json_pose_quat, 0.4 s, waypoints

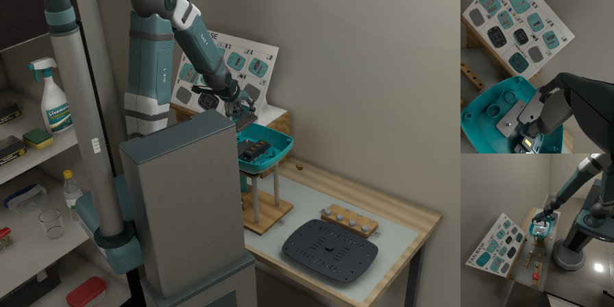R 251 -376 339, 1 1 -100, 41 -91 0, 62, tips 14 2 124, 21 42 64, 3 115 125. Base. Camera -1015 438 1194, 72 -44 -54, -56 -82 -7
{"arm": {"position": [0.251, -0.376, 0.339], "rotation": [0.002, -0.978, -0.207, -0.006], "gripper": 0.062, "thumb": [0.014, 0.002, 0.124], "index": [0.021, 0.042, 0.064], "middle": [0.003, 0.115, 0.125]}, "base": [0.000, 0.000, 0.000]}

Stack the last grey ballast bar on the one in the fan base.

{"arm": {"position": [0.255, -0.365, 0.278], "rotation": [0.001, -0.978, -0.208, -0.010], "gripper": 0.046, "thumb": [0.013, 0.014, 0.124], "index": [0.021, 0.041, 0.064], "middle": [0.003, 0.102, 0.129]}}
